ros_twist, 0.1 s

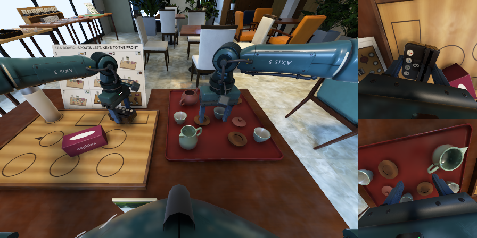R 460 -123 857, -1 -1 -100, -7 100 -1, 74. L 532 234 816, 0 0 -100, -95 31 0, 68. Base. Head 0 43. Camera 112 0 1179, 73 0 -68, 0 -100 0

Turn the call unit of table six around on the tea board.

right_twist: {linear: {x: 0.000, y: 0.000, z: 0.000}, angular: {x: 0.00, y: 0.00, z: 0.00}}
right_gripper: {position: 0.074}
left_twist: {linear: {x: 0.004, y: 0.027, z: 0.032}, angular: {x: 0.01, y: 0.01, z: 0.68}}
left_gripper: {position: 0.058}
cmd_vel: {linear: {x: 0.000, y: 0.000}, angular: {z: 0.00}}
head: {pan: 0.00, tilt: 0.00}
